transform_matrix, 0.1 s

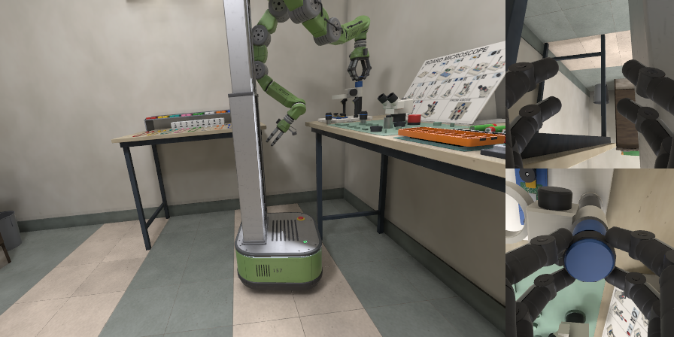R 488 215 1047, -1 0 -100, 95 31 -1, 25, tips 18 -20 146, 18 20 146, -18 20 146, -18 -20 146. L -11 205 731, -67 7 -74, -11 -99 0, 50, tips 18 33 147, 18 -33 147, -18 -33 147, -18 33 147. Base. Camera 48 -1208 943, -13 96 -26, 99 11 -8
right matrix: -0.314 0.949 -0.007 0.488 0.950 0.314 -0.002 0.215 0.000 -0.007 -1.000 1.047; gripper: 0.025; thumb: 0.018 -0.020 0.146; index: 0.018 0.020 0.146; middle: -0.018 0.020 0.146; ring: -0.018 -0.020 0.146
left matrix: 0.735 -0.108 -0.669 -0.011 -0.078 -0.994 0.075 0.205 -0.673 -0.003 -0.740 0.731; gripper: 0.050; thumb: 0.018 0.033 0.147; index: 0.018 -0.033 0.147; middle: -0.018 -0.033 0.147; ring: -0.018 0.033 0.147
base: 0.000 0.000 0.000

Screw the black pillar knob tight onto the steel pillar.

right matrix: -0.267 0.964 -0.003 0.488 0.964 0.267 -0.003 0.216 -0.002 -0.004 -1.000 1.046; gripper: 0.009; thumb: 0.018 -0.011 0.143; index: 0.021 0.006 0.141; middle: -0.015 0.009 0.142; ring: -0.015 -0.007 0.141
left matrix: 0.736 -0.108 -0.669 -0.011 -0.078 -0.994 0.075 0.205 -0.673 -0.003 -0.740 0.731
